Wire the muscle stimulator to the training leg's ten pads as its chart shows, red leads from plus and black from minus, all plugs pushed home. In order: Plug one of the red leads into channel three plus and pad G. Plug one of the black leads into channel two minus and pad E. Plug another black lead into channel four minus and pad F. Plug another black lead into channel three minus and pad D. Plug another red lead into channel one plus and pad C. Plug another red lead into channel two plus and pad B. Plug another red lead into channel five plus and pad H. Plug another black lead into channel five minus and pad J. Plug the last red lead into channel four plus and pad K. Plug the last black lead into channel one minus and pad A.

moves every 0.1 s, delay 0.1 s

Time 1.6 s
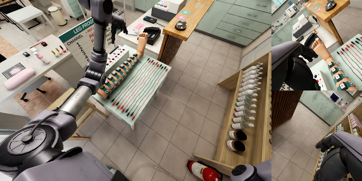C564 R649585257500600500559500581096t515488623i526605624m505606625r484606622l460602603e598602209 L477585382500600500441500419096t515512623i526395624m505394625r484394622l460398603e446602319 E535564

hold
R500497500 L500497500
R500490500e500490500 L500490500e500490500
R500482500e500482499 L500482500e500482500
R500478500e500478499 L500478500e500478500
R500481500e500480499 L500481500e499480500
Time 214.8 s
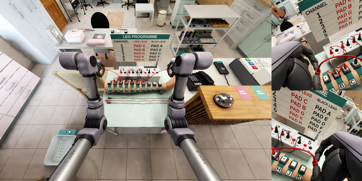C560 R554615351480598496505505600001t515534608i522555610m505545564r488543556l472540551e550622269 L445615351520598495503494400001t515465608i522444609m505455564r488458557l472460552e448622269 E500560

B559508500
B553507500
B543506500
R500501499 B534505500
B523503500
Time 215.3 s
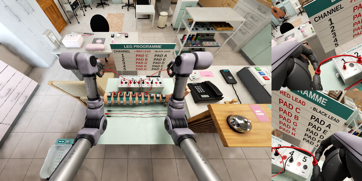C560 R552614353480598496506506600001t515534608i522555610m505545564r488543556l472540551e548622272 L444615353520598495503494400001t515465608i522444609m505455564r488458557l472460552e446622273 E500560

B510501500
hold
hold
hold
hold
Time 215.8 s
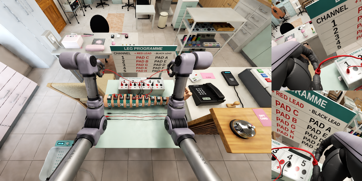C560 R554617350480598495505506600001t515534608i522555610m505545564r488543556l472540551e550624272 L446617350520598495503494400001t515465608i522444609m505455564r488458557l472460552e449625272 E500560

hold
hold
hold
hold
hold
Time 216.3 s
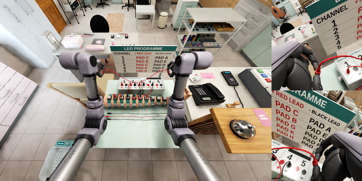C560 R554617350480598495505506600001t515534608i522555610m505545564r488543556l472540551e550624272 L446617350520598495504494400001t515465608i522444609m505455564r488458557l472460552e449625272 E500560

R500501500 L501500499
R499504502499497503500t501507497i499493496m500500501r500500501l500499501 L507503496499500497500t501494498i499506497m500500501l500501500
R497509504499494506500t501510495i499491494 L515507491498501493500t502491497i500508496
R496514507498491508500t502511495i499490494m500500499r500500499l500500499 L523511487497501489500i499509495m500500499l500500499
R495518508498490510500t503513494i499488492r500500499l500501499 L528513484497501486500t502491496r500500499
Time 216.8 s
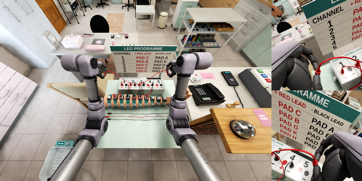C560 R553620351475597493499507600000t514535608i522555610m505545565r488543557l472539552e553625272 L450619348526596493502492400000t515465608i522444610m505455565r488458557l472461552e450626271 E500560

R495520510498488512500t503511495i499490493 L532514482497501484500
R494522509497487513500t503513494i499488492 L533515481496502484500t502490495i499511494r500499499
R494523510497487514500t503515493i499486491 L531514482496502485500t502488494i499512492
R494523511498487514500t504517491i499484489 L526512485497501487500t503486493i499514491
R493527512498487514500t505519490i499483488 L520509488498501490500t504484492i499516490
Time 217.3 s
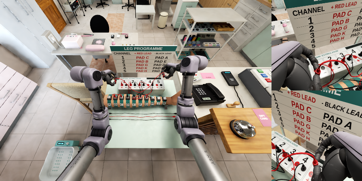C560 R549631356457588480474510596000t514535608i522555610m505545563r488543556l472540551e563624272 L467626338551585487497486401000t514464608i522444610m505455563r488457556l472460551e454635262 E500560

R493531511498488513500t505520488i499481485 L514506492498501493500t503488495i499512493m500499499
R493539510498490510500 L507503496t502491496i499510494
R495543508499494506500 L503502499500500498500
R496541505500497503500 L500500500500500499500t503491496
R498535502
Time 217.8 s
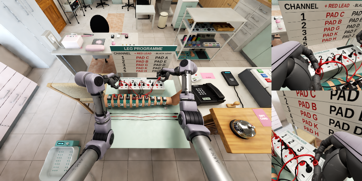C560 R546647360447579468457507590000t513535608i522555610m505545563r488543556l472540551e567618276 L473628335558580485495485401000t514464608i522444610m505454562r488457556l472460551e457638257 E500560

R499523501
R500515500
R500507500t506518490i499482487
Rt505513493i499486490m500501499r500501499l500500499
Rt504509496i499490494
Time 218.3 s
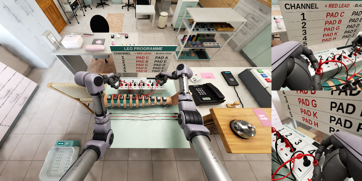C560 R545658361447579468456507590000t514535608i522555610m505545563r488543556l472540551e567618276 L473628335558580484495484401001t515465608i522444610m505454562r488457556l472460551e456638257 E500560

hold
Ri499490493
hold
hold
R500500499 L501500499
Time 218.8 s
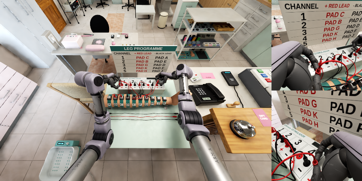C560 R545658361447579468456507590001t515535609i522555610m505546562r488544555l472540550e567618276 L473628335558580484495484401001t515465608i522444610m505454562r488457556l472460551e456638257 E500560

hold
hold
hold
R501501500498500499500
R501501501497500498500
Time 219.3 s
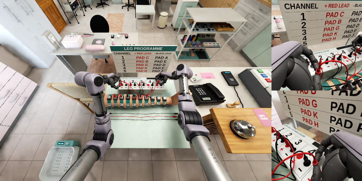C560 R545659361447579468456507590001t515535609i522555610m505546562r488544555l472540550e567618276 L473628335558580484495484401001t515465608i522444610m505454562r488457556l472460551e457638257 E500560

R500502501497500498500
R500504501498500498500
R500506500
R500505500
R500504500
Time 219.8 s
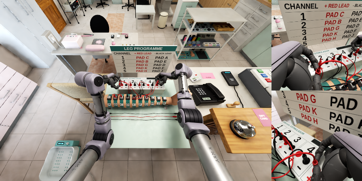C560 R546660361449579465457512589001t515535609i522555610m505546562r488544555l472540550e566615278 L473628335558580484495484401001t515465608i522444610m505454562r488457556l472460551e457638257 E500560

R500504500
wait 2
Rt503512494i499489493r500499500
Rt503514493i499487491
Rt504517491i499484489
R500503499t504519489i499483487
R499504499t504521488i498481486
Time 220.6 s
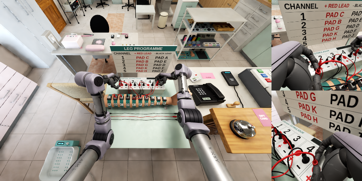C560 R546662361449579465457512589001t515535609i522555610m505546562r488543555l472540550e566615278 L473628335558580485495484401001t515465608i522444610m505454562r488457556l472460551e457638257 E500560

R499506498
R499507497
R499508497
R499508497
R499509497
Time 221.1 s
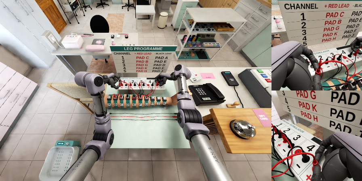C560 R545663361449579466457511589001t514535608i522555610m505546562r488543555l472540550e565616277 L473628335558580485495485401001t515465608i522444610m505454562r488457556l472460551e457638257 E500560

R499510496
R499511496
R499512496
R499510496
hold
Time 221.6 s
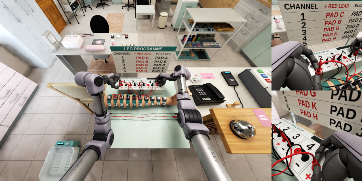C560 R545665361449579466457511589001t515535608i522555610m505546562r488543555l472540550e565616277 L473628335558580485495485401001t515465608i522444610m505454562r488457556l472460551e457638257 E500560

hold
R499506496t502511495i499490494
R499505496t500499500i500499500 L499499501
R499504496i500501500 L499493509
R499503497 L499486518
R499500498t500498500 L499481526
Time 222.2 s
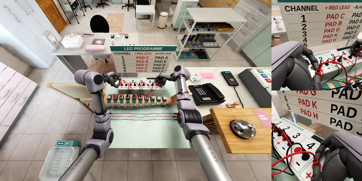C560 R545665360449579466457511589002t515534608i522557610m505546562r488543555l472540550e565616277 L473627336558580484495484401001t515465608i522444610m505454562r488457556l472460551e456637258 E500560

R500497499t500498500i500501500 L500479529
R500493499t500495500i500504499m500500501 L500481525t503490495i499511493
R500488500i501507499m500499505r500498505l500499504 L500486519t503488494i499512492
R500480500t501498500m500498507r500498508 L500493510
R498473501500501499500i500502500m500498507r500498508l500499504 Lt502491496i499510494
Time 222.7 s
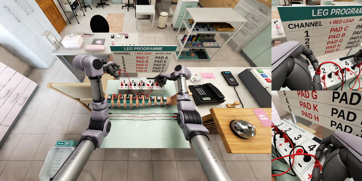C560 R545661360450579465457512589010t515529608i522563609m505545565r488541558l472540552e565618276 L473617350558580484495484401000t515465608i522444610m505454562r488457556l472460551e454627270 E500560

R493469501501505495500m500499507r500499505l500499505
R487467502502509492500r500500503
R483470502503511490500r500500502l500499504
R483473503504511489500
R481476503504512488500m500500501
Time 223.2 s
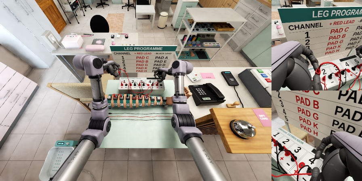C560 R541647361455585473468513594009t516529608i522563609m505543573r489540565l473538558e559622274 L473617350558580484495484401001t515465608i522444610m505454562r488457556l472460551e454626270 E500560

R482477504504512488500
R482478504504512489500
R482477503504512489500
R484480502503511489500
R486483502502509491500
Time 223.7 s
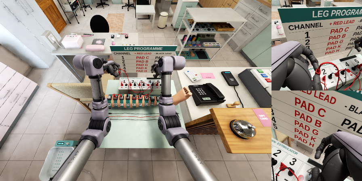C560 R532634363470595490495509599009t516529608i522563609m505543574r489540566l473538559e542622272 L473617350558580484495484401001t515465608i522444610m505454562r488457556l472460551e454626270 E500560

R489488502502506493500
R492491502502504495500
R495495501501502497500
hold
hold
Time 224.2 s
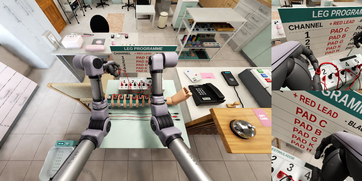C560 R528629364479598495505506600009t516529608i522563609m505543574r489540566l473538559e531619272 L473617350558580484495484401001t515465608i522444610m505454562r488457556l472460551e454626270 E500560

hold
hold
hold
R500501501
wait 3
B499497500
B497487500
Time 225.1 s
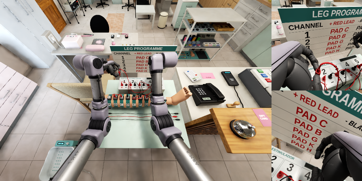C560 R528629364479598495504506600009t516529608i522563609m505543574r489540566l473538559e531619272 L473617350558580484495484401001t515465608i522444610m505454562r488457556l472460551e454626270 E500560

B494473500
B492459500
B490448500
B489442500
B488439500
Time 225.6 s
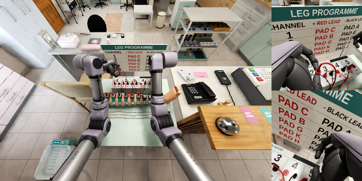C561 R529628361479598495505506600009t516529608i522563609m505543574r489540566l473538559e532617269 L474616347558580484495484401001t515465608i522444610m505454562r488457556l472460551e455625267 E500560

B488440500
B490446500
B492456500
R499500500 B494467500
B496481500
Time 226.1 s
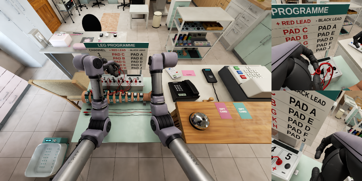C559 R528626365479598495504506600009t516529608i522563609m505543574r489540566l473538559e530616273 L474614351558580485495484401001t515465608i522444610m505454562r488457556l472460551e453623271 E500560

hold
hold
hold
L500500500
hold
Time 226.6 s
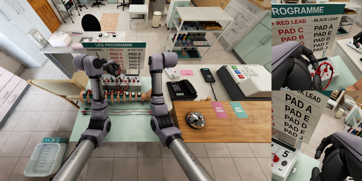C560 R527624368479598495504506600009t516529608i522563609m505543574r489540566l473538559e532614276 L472613353558580485496484401001t515465608i522444610m505454562r488457556l472460551e454621273 E500560

hold
L503506502501504499500
L506513504501508499500
L509520505501511498500
L511524507502513498500
L512528507503515497500t503490495i499511493
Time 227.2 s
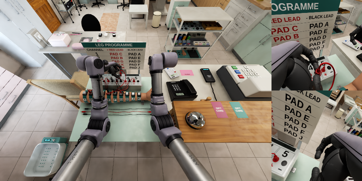C560 R527626363479598495504506600009t516529608i522563609m505543574r489540566l473538559e531616270 L475619349558579480485486402001t515465608i522444610m505454562r488457556l472460551e452623268 E500560

L513530505503516497500t503487494i499513492
L513533494502516497500t504485492i499514490
L512533482502513498500t504484491i499516489
L509531470501507499500t504485492i499515489
L505526466t503489495i499511493r500500499l500499499
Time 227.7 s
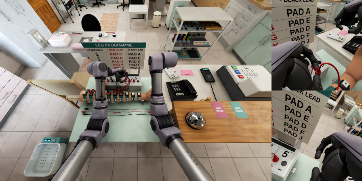C560 R527626363479598495504506600009t516529608i522563609m505543574r489540566l473538559e531616270 L481635347554578467458491410000t515465608i522444610m505454562r488457556l472460551e451625266 E500560

L502525472t503491496i499510494
L501523483t503489494i499512492
L500518492t503489495i499511493
L500513497500501500500t501490495i499510494r500500501
hold
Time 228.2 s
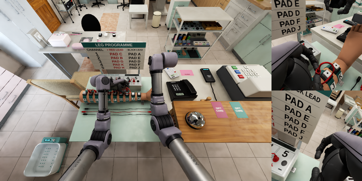C560 R527626363479598495504506600009t516529608i522563609m505543574r489540566l473538559e531615271 L483647335554578467457491410001t515465608i522444610m505454562r488457555l472459550e453636254 E500560

L500502500
hold
hold
hold
hold
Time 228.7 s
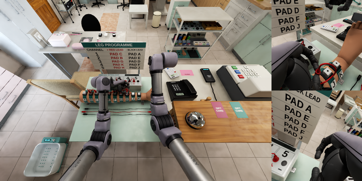C560 R527626363479598495504506600009t516529608i522563609m505543574r489540566l473538559e531616270 L483649335553578466456491411000t514464608i522444610m505454562r488457556l472459550e453636254 E500560

hold
L499500501
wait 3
L500500499498500500500
L500501498496500501500
L500502499496500501500
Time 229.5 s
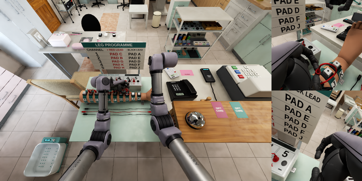C560 R527626363479598495504506600009t516529608i522563609m505543574r489540566l473538559e531616270 L482649335553577466456491411000t514464608i522444610m505454562r488457556l472459550e453636254 E500560

L501503500497500501500
L500504500
L500504500
L500504500
L500504500
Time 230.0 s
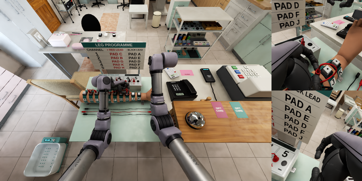C560 R527626363479598495504506600009t516529608i522563609m505543574r489540566l473538559e531616270 L482651335552576462456486411000t514464608i522444610m505454562r488457556l472459550e453635255 E500560

hold
hold
Lt503488495i499512493l500501501
Lt503486493i499514491
Lt504483491i499517489m500501500
L500503499t504481490i498518487
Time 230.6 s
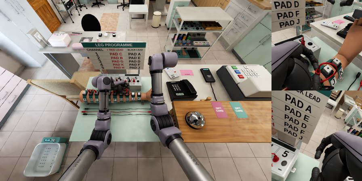C560 R527626363479598495504506600009t516529608i522563609m505543574r489540566l473538559e531616270 L482652335552576462456486411000t514464608i522444610m505454562r488457556l472460551e453635255 E500560

L500504499t505480489i499520486
L500506499
L500507498
L500507498t505479488
L500507498
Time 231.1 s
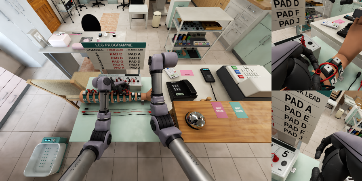C560 R527626363479598495504506600009t516529608i522563609m505543574r489540566l473538559e531616270 L482653335552577463456486411000t514464608i522444610m505455562r488457556l472460551e453636254 E500560

L500508497
L500510497
L500511497
L500511497
hold
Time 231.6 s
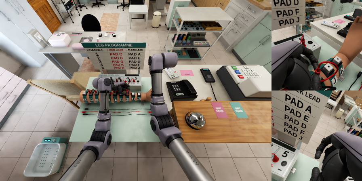C560 R529629362479598495504506600009t516529608i522563609m505543574r489540566l473538559e533619269 L485658334552577463456487411000t514464608i522444610m505455562r488457556l472460551e455640253 E500560

hold
hold
L500504497t505480489
L500503497t504486493i499514490m500500503r500501502l500501501
L500502497t503497498i500503496m500501506r500503506l501502505
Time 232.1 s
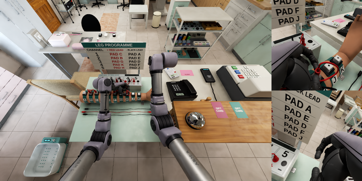C560 R529629362479598495504506600009t516529608i522563609m505543574r489540566l473538559e533619269 L485658333552577463456487411000t513464608i522444610m505455562r488457556l472460551e455640252 E500560

L500501498t502505501i500494499m500503509r500501507l500501506
L500500498t502507501i500493499m500501509r500502507l500500506
L500497499t502508502i501493501r500501505l500501504
L500493500t501506501i500497501
L500488500t500502500
